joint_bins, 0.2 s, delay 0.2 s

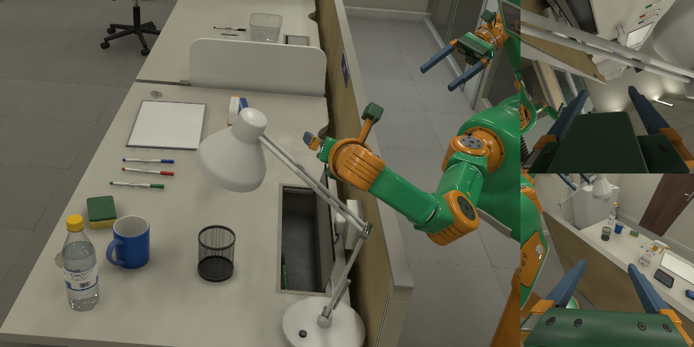R joints 62 56 -10 119 -58 85 -17, 307 -80 526, 19 86 -48, 98 -16 11, 80. L joints 95 119 -56 71 147 -105 104, 227 399 536, 72 -59 -37, 69 67 28, 80. Torso joints 748. Camera -360 1164 1071, 60 -60 -54, -67 -73 7

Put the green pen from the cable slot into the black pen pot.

126 129 129 129 128 128 127 255 130 129 126 129 128 129 127 255 144
